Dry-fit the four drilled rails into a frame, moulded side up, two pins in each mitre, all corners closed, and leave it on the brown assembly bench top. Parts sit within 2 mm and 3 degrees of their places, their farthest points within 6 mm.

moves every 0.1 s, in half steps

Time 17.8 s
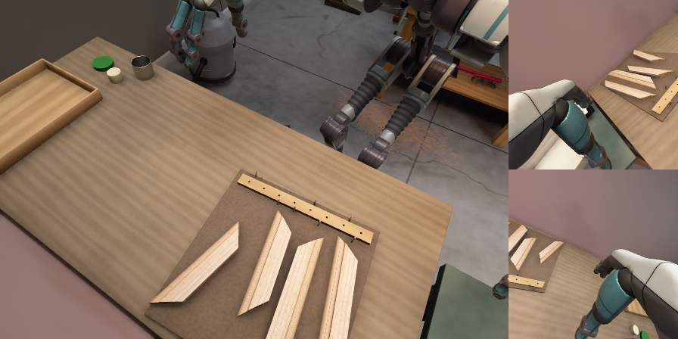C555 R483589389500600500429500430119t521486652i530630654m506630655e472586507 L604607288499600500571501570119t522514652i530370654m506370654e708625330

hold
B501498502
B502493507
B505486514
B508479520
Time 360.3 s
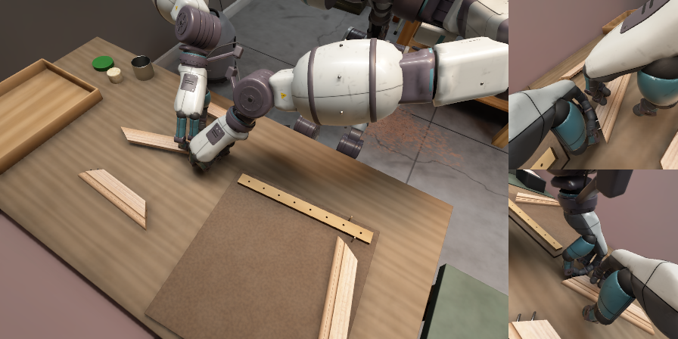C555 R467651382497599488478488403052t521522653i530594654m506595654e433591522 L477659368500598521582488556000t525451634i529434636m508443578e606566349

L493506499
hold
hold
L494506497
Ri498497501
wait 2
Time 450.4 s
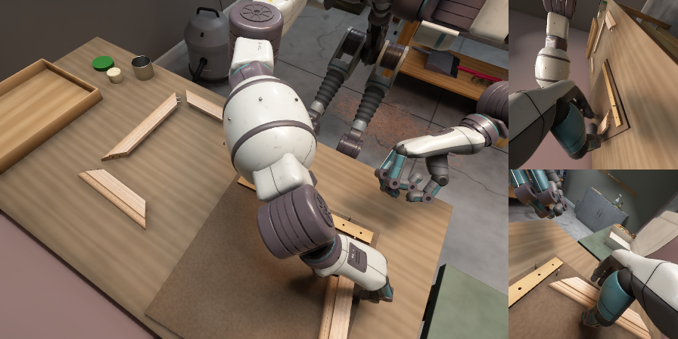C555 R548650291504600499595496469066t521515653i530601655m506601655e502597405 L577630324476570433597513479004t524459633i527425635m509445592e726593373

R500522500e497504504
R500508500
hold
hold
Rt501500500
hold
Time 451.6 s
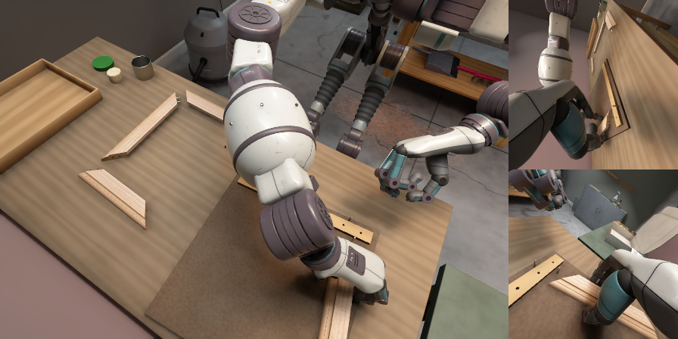C555 R549653291503600499594497466056t521519653i530596655m506595655e501598406 L577630324476570433597513479004t524459633i527425635m509445592e726593373

Rt500504500i500494500m500494500
Rt500504500i500494500m500494500
Rt500504500i500494500m500494500
Rt500505500i500494500m500493500
Rt500500499i500493500m500499499
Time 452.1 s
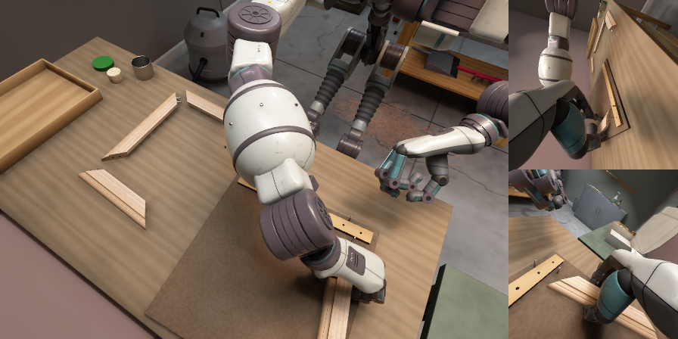C555 R549653291503600499594497466043t521523654i530587655m506587656e501598406 L577630324476570433597513479004t524459633i527425635m509445592e726593373

Rt500502500i500498500m500497499
R500502500t501508499i500496499m500496498
Rt501514498i500494498m500495499
Rt501516497i499492497m500495498
hold
Rt501515498i500491498m500494498
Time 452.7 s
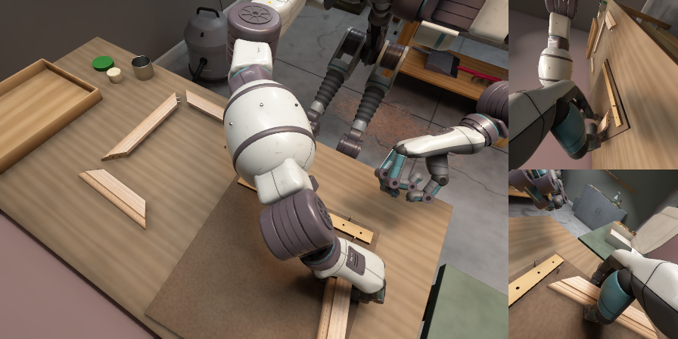C555 R549653291503600499594497466041t521524653i530585654m505586655e501598406 L577630324476570433597513479004t524459633i527425635m509445592e726593373

hold
hold
R496502500499504498500
R489502501499510498500
R481502503500516500500
R477504504500520500500
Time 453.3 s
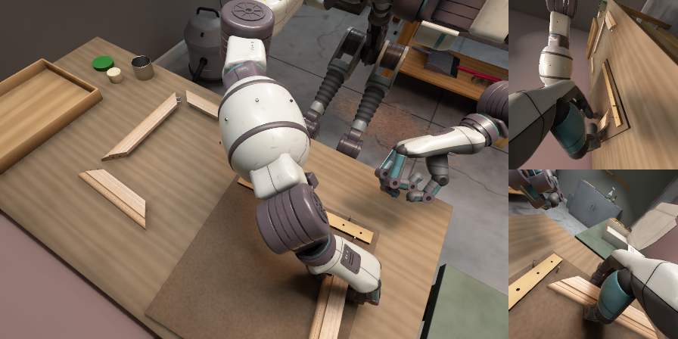C555 R546653291503600499591497459041t521524653i530585655m505586655e497597408 L577630324476570433597513479004t524459633i527425635m509445592e726593373

R471504505500528500500
R465502508499534498500
R459502509497538499500e438474541
R455502509497542499500e442464541
R454504512499544498500e448458542
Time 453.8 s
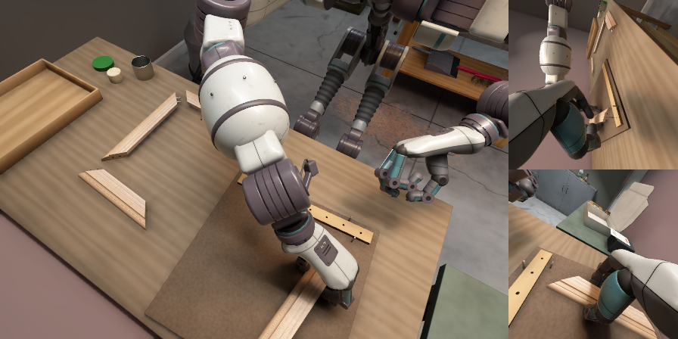C555 R536653293502600498572497431041t521524653i530585655m505586655e484591416 L577630324476570433597513479004t524459633i527425635m509445592e726593373

R454504512499544498500
R454502512500542500500
R453502510498542501500
R453502510498544501500e485438527
R451502511497544499500e492430527
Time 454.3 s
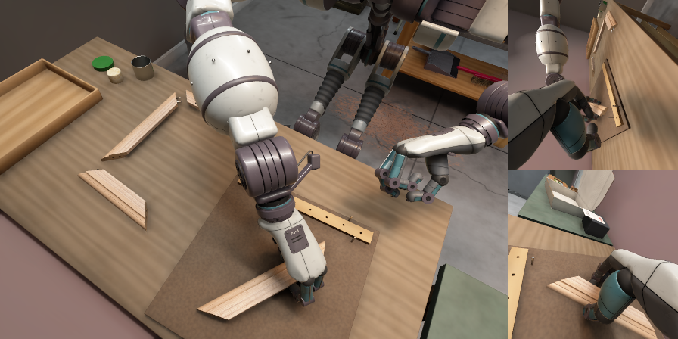C555 R525653295501600497544497410041t521524653i530585655m505586655e476577425 L577630324476570433597513479004t524459633i527425635m509445592e726593373

R451502511497544499500e503428519
R451502511500542500500e504444516
R454502507500538500500e501464513
R458502507498534501500e495480512
R464502506499530503500e494490510
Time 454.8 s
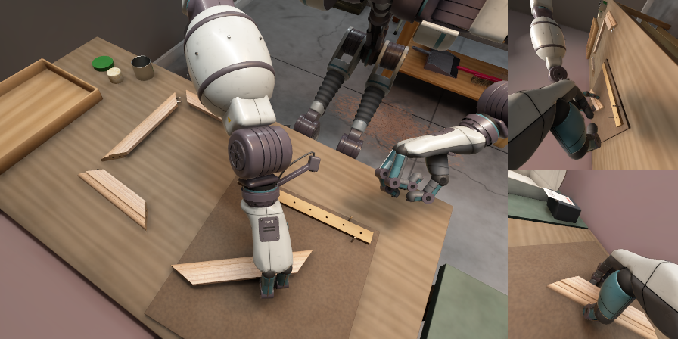C555 R512653298501600496506496400041t521524653i530585655m505586655e475565430 L577630324476570433597513479004t524459633i527425635m509445592e726593373

R473502505501524502500
R480502502500516500500
R487502501498510501500e494502506
hold
hold
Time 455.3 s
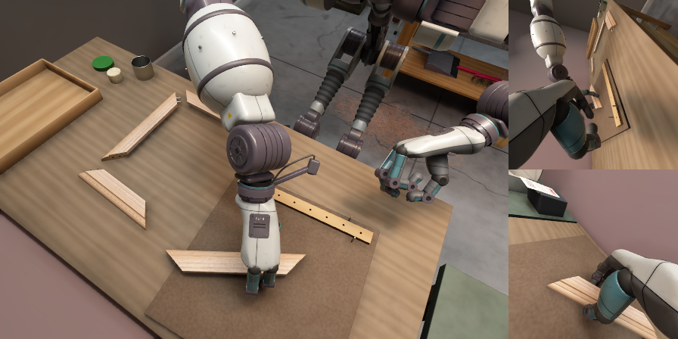C555 R509653299500600496495496400041t521524653i530585655m505586655e474565431 L577630324476570433597513479004t524459633i527425635m509445592e726593373

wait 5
R502500499t500508499i499496499m500497500
R502494499t499500500i500499500m500499500
R502480499500500500500t500499500i500501500m500501500
R501466502
R508462518t500499500i500502500m500502500
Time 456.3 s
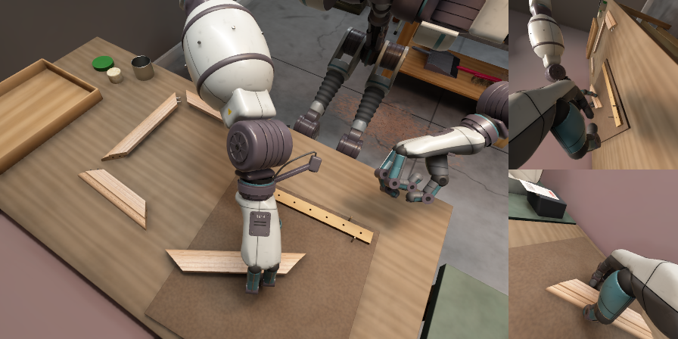C555 R509649299500600496495496400043t521523653i530585655m505587655e474563432 L577630324476570433597513479004t524459633i527425635m509445592e726593373

R517468536500498500500t500497500i500507500m500506500
R521482546500496500500t500496500i500508500m500507500
R521496546t501498500e472500529
R513506532502498499500t501501500e477512517
R505510513e489510506
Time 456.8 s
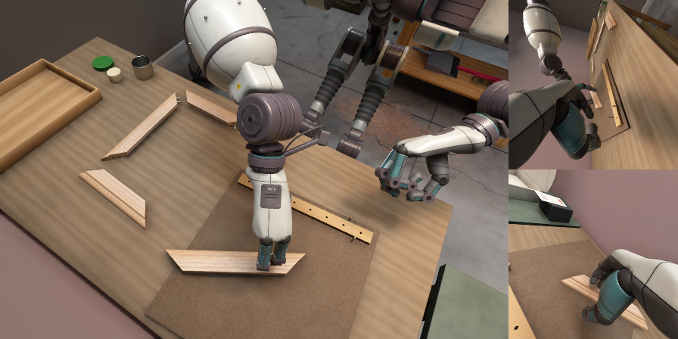C555 R513645308500600496497496400053t521520653i530593655m505594655e469560439 L577630325476570433597513479004t524459633i527425635m509445592e726593373

R502508504e499504498
Re500500500
hold
hold
hold
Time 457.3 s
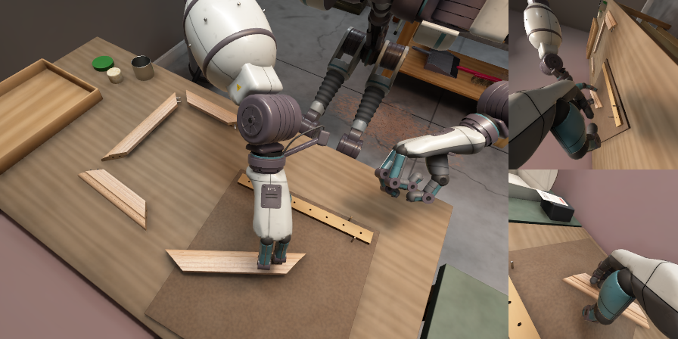C555 R513646309500600497497497400052t522521653i530594655m505594655e469560439 L577630324476570433597513479004t524459633i527425635m509445592e726593373

hold
hold
R500502500498498501500
R499506503
R499510503
R498510501
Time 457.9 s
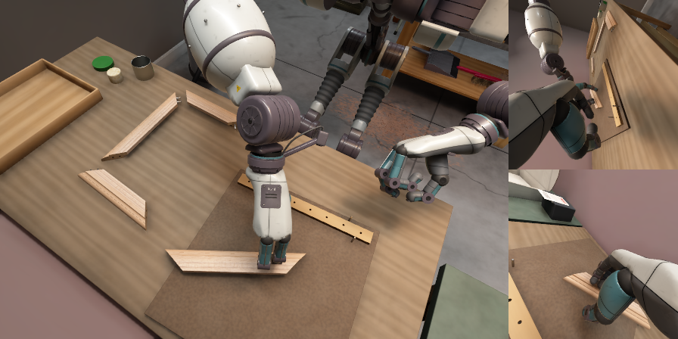C555 R513647310500600496498496400052t522521653i530594655m505594655e468561439 L577630324476570433597513479004t524459633i527425635m509445592e726593373

R500512500
R500514500
R500518500
R500528500m501501500
R500542500
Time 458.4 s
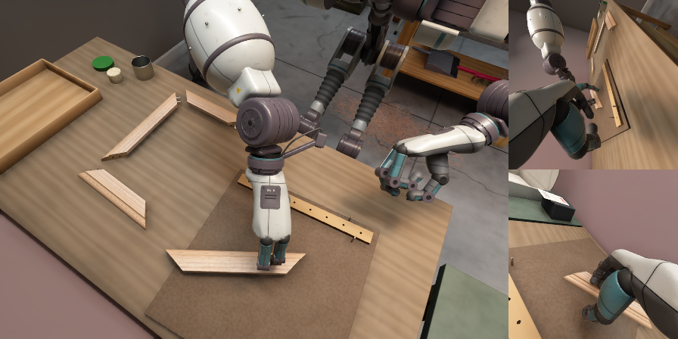C555 R513649309500600494498494400051t522521653i530593654m505593654e468562439 L577630325476570433597513479004t524459633i527425635m509445592e726593373

R501556502i499502500
R499556503
R498556501m500502501
Ri500502502
hold
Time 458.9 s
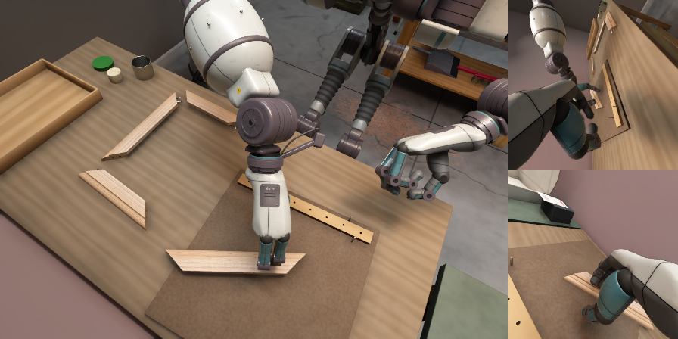C555 R513649309500599490498490401051t522521653i530593653m506593653e466564440 L577630325476570433597513479004t524459633i527425635m509445592e726593373

Ri500503502m501503502
Ri500504502
R498554501515500503500m501503502
Rm500503502
Ri500505502m500503502
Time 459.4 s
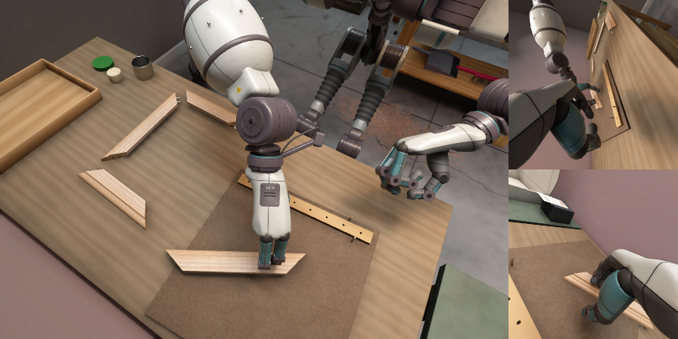C555 R513649310500599490498490401052t522521653i529593654m506594654e466563440 L577629325476570433597513479004t524459633i527425635m509445592e726593373

hold
R499556498i501505502m500503502
R499562498
R499568498e514516476
Ri501506502
Rm499503502
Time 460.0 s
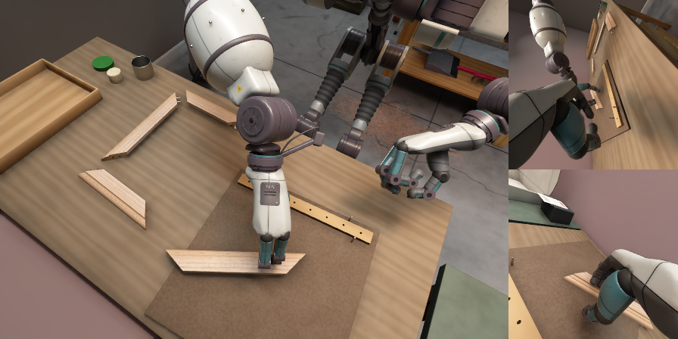C555 R513649310500599489498489401052t522521653i529593655m506594654e466563440 L577629326476570433597513479004t524459633i527425635m509445592e726593373

hold
Ri501507501
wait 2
R497568499i502508501 L482516487
R496568502m499504502 L463524486
L443534483
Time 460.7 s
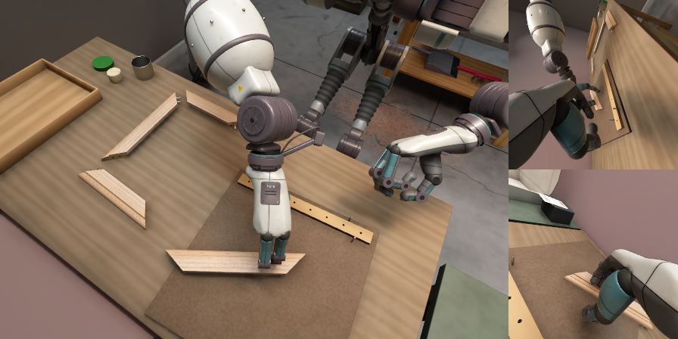C555 R513649310500599488498488401053t522521653i529594654m506595654e466563440 L573631325476570433597513479004t524459633i527425635m509445592e724592371

R496568502 L433538482501500497500e442482452
Rm499502502 L433538482e440482453
Rm499501502 L439534485e444488460
L454528487e457494471
Rm499500502 L469522490
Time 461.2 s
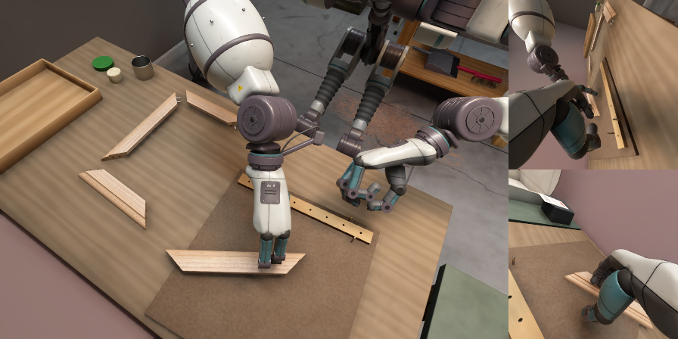C555 R513649310500599488498488401054t522521653i529595654m506596654e466562440 L559638323477570433597512479004t524459633i527425635m509445592e709588359

Ri503505501 L483512489500502500500
L492510490
Rm499499502
hold
hold
Rm499498502
Ri503505502m498498502
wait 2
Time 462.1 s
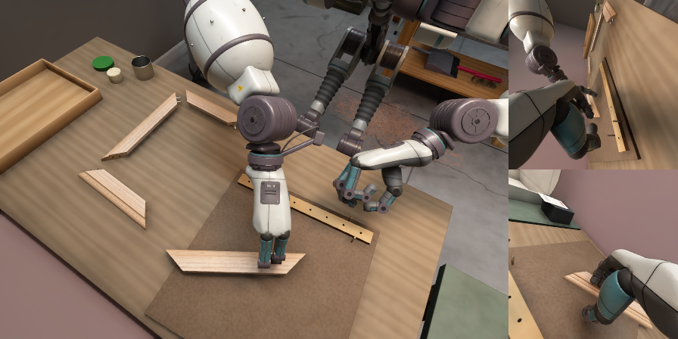C555 R513649310500599488498488401053t522521653i530594655m506595654e466562440 L558639323476570433597512478004t524459633i527425635m509445592e708588358

Rm499498502
Ri502505501
L496510489
L494512485
Ri501505501 L493514483
Rm500498502
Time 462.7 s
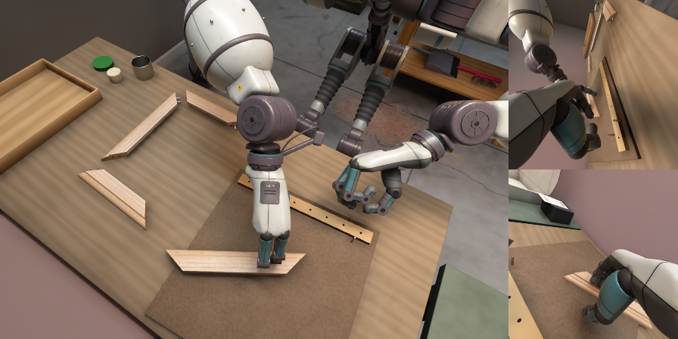C555 R513649310500599488498488401053t522521653i530594655m505595655e466562440 L557639322476570433597512478004t524459633i527425635m509445592e707589358

hold
Rm500498502
hold
L497510490
L498522492
L499536494
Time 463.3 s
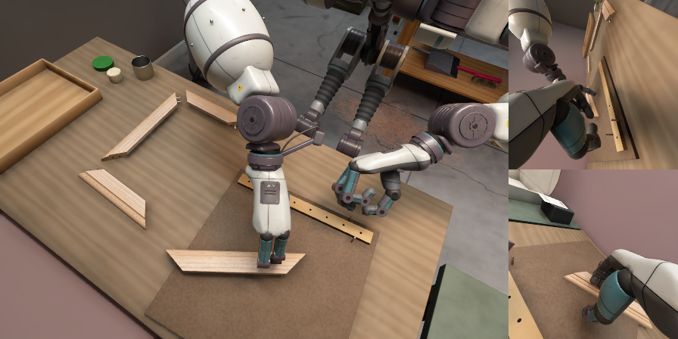C555 R513649310500599488498488401053t522521653i530594655m505595655e466562440 L557641322476570433597512478004t524459633i527425635m509445592e707589358

L500550496
Ri500505501m500497502 L501558497
L499556498
L498544496
L497530495
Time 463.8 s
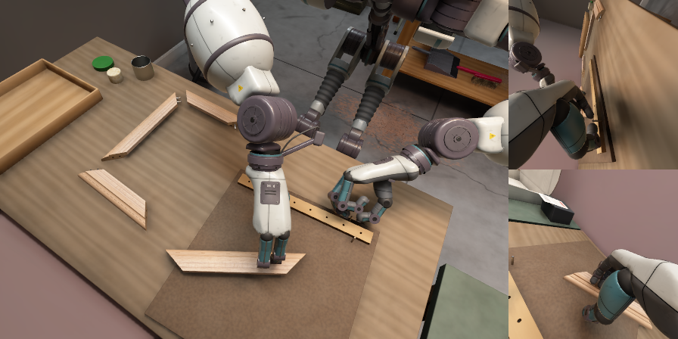C555 R513649310500599488498488401052t522521653i530594655m505595655e466562440 L558652323477570433597512478004t524459633i527425635m509445592e707595357

Rm501497501 L498522492
Ri500505500
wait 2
Rm501497502
Rm502497502 L496508493
hold
Ri500505502
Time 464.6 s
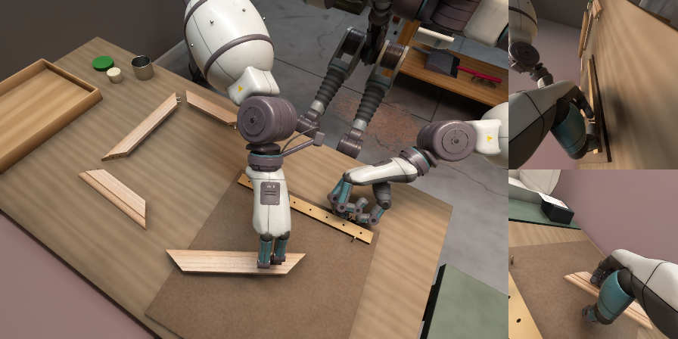C555 R513649310500599488498488401052t522521653i531594654m506594654e466562440 L558654323476570433597512478004t524459633i527425635m509445592e707596357

hold
Ri499505502
Rm501497502
Lt500499500i500501500
Lt500496500i501505500
Ri499505501
L496506493t500496500i501505500
Lt500497500i500505500
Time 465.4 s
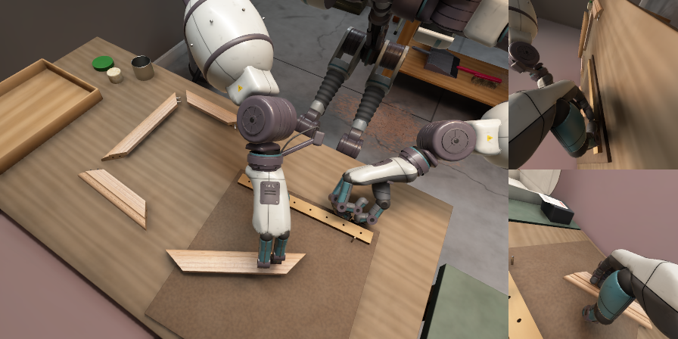C555 R513649310500599488498488401052t522521653i530594655m506595655e466562440 L558653323476570433597512478000t524455633i527430635m509445592e707596357

Ri498505501 Lt500497500i500505500
Lt500496500i500504500
Lt500496500
Lt500496500
Lt500499499i500502499
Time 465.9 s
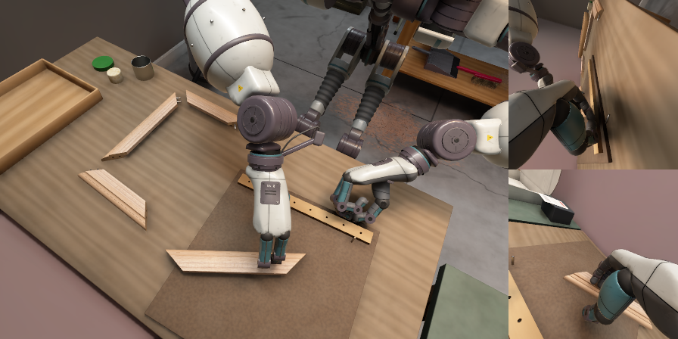C555 R513649310500599488498488401052t522521653i530594655m506594655e466562440 L558653323476570433597512478000t524451634i528434636m509445592e707596357

Lt501497498i501505498m500500496
hold
Lm500500496
Lt500499499i500502499m500500496
L497506490t500498499m500500496
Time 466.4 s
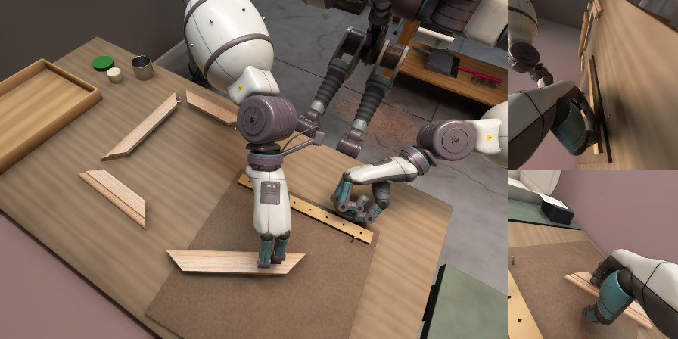C555 R513649310500599488498488401052t522521653i530594655m506594655e466562440 L558653323476570433597512478000t524451633i528435635m509445587e707596357

L497500490t500499499i500501499
Re510524476 L496492493e500486500
L496486493
L495478491
L495474491m500500501
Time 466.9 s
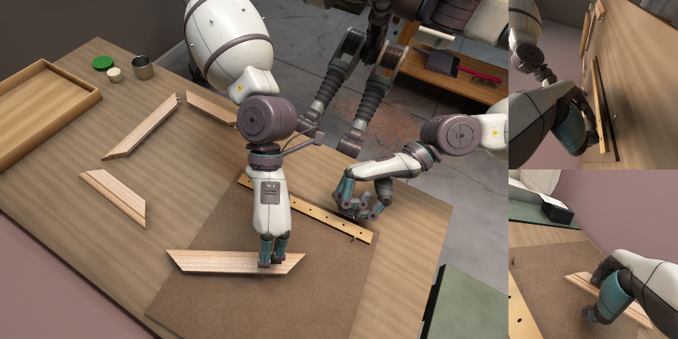C555 R513649310500599488498488401052t522521653i530594655m506594655e466563440 L558649323476570433597512478000t524452633i528435635m509445585e707593358

Ri499505500m502498501 L496474493
L498482492
L497492490
hold
hold
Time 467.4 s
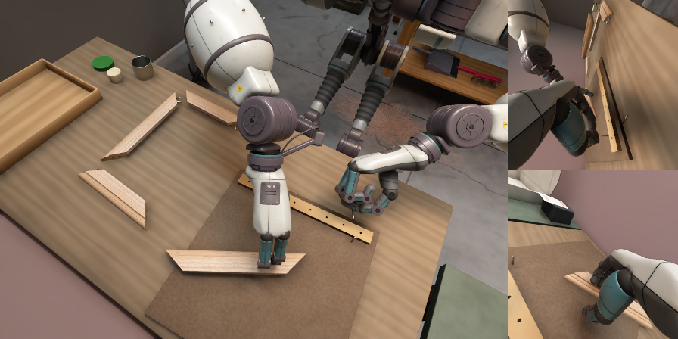C555 R513649310500599488498488401052t522521653i530594654m506594654e466563440 L558643323476570433597512478000t524452633i528435635m509445585e708591358

Ri499504502
hold
Rm501498503
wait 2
L497510495510500497500t500500499i500500499
L498514496519498494500t500503500i500495500m500500503
Rm500499502 L501518497528498489500t500507500i499491500m499499504
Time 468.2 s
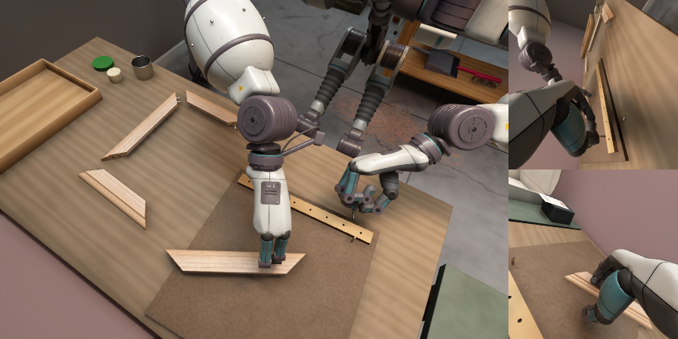C555 R513649310500599488498488401052t522521653i529594655m507594655e466563440 L559644324479576439597511480000t524453633i528432635m509445587e707590358

L502522499538498486500t500507501i499490501m499499504e480468493
Ri500504501 L504526503546498484500m500501505e479468491
Rm500499502 L504528503550498484500t500502500m500501504e471472489
L504530503552498483500m500500502e466486484
L504530503551498481500m500500501e470500482
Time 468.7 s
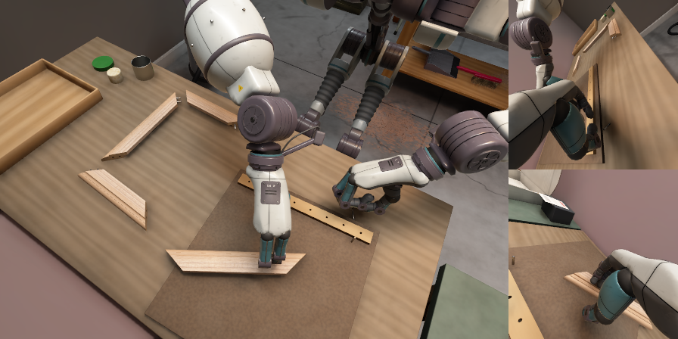C555 R513649310500599488498488401052t522521653i529594655m506594655e466563440 L561650329492596475599505485005t524459633i527424636m508445593e701583355

Ri501504501 L501526502544498485500e468500483
Rm499499502 L502524499536498487500
Rm499500502 L501520497526498490500t500499500i500501499
L498514496518498495500
L497512495510500497500
